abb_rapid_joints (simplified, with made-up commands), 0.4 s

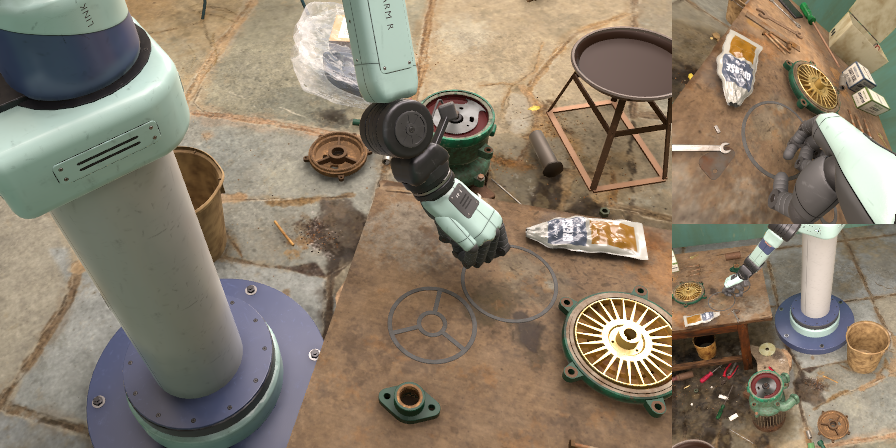R joints -4 94 -32 100 9 -25 68, 384 -274 436, 0 0 -100, 40 -92 0, 7, tips 18 31 107, 18 63 108, 6 44 74, -10 40 66, -22 39 60. Camera -54 -648 1187, 32 55 -77, 82 -57 -6
MoveAbsJ [-4.4,93.9,-32.1,100.4,8.9,-25.3,67.7], v10, fine, tool0;
g_MoveTo 7.4;
Set_thumb [17.7,31.0,106.7];
Set_index [18.0,63.1,107.6];
Set_middle [6.0,43.7,73.9];
Set_ring [-9.8,40.3,65.8];
Set_little [-21.7,39.1,60.0];

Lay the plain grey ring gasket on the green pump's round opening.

MoveAbsJ [-4.5,97.4,-31.7,97.2,11.0,-25.1,67.7], v50, fine, tool0;
g_MoveTo 7.1;
Set_thumb [17.8,31.1,106.7];
Set_index [17.9,63.2,107.6];
Set_middle [5.8,43.9,73.4];
Set_ring [-9.8,40.3,65.7];
Set_little [-21.2,39.6,59.5];
